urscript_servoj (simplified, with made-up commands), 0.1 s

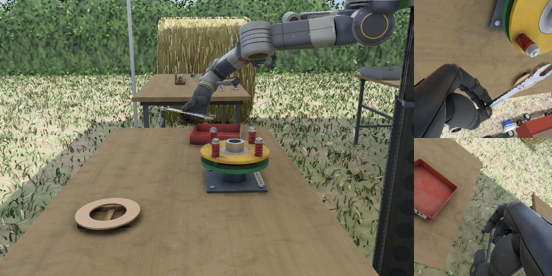R joints 92 101 -88 114 92 -51 15, 432 -338 272, 0 0 -100, 98 18 0, 18, tips 17 24 107, 17 70 108, 6 44 74, -10 40 66, -21 39 59. L joints 4 82 -109 52 50 -99 -56, 604 226 184, 34 94 1, -1 -1 100, 2, tips 14 -38 124, 21 -54 125, 5 -55 125, -10 -37 59, -21 -37 54. Torso joints 642. Base. Camera 225 1288 424, 27 -92 -28, -96 -28 -1
right: servoj([1.6065, 1.7629, -1.5402, 1.9926, 1.6033, -0.8858, 0.2609])
right: rq_move(207)
right: set_thumb([0.017, 0.024, 0.107])
right: set_index([0.017, 0.070, 0.108])
right: set_middle([0.006, 0.044, 0.074])
right: set_ring([-0.010, 0.040, 0.066])
right: set_little([-0.021, 0.039, 0.059])
left: servoj([0.0726, 1.4230, -1.9102, 0.9154, 0.8677, -1.7260, -0.9721])
left: rq_move(251)
left: set_thumb([0.014, -0.038, 0.124])
left: set_index([0.021, -0.054, 0.125])
left: set_middle([0.005, -0.055, 0.125])
left: set_ring([-0.010, -0.037, 0.059])
left: set_little([-0.021, -0.037, 0.054])
set_torso([0.642])
set_base([0.000, 0.000, 0.0000])

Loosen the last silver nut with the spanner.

right: servoj([1.6071, 1.7633, -1.5390, 1.9919, 1.6046, -0.8864, 0.2597])
right: set_middle([0.006, 0.044, 0.075])
right: set_little([-0.022, 0.039, 0.059])
left: servoj([0.1310, 1.4390, -1.9478, 1.2458, 0.8216, -1.7747, -0.8769])
left: rq_move(255)
left: set_thumb([0.014, -0.043, 0.123])
left: set_index([0.020, -0.047, 0.123])
left: set_middle([0.004, -0.054, 0.125])
left: set_ring([-0.010, -0.037, 0.060])
left: set_little([-0.021, -0.037, 0.055])
set_base([0.000, 0.000, 0.0004])
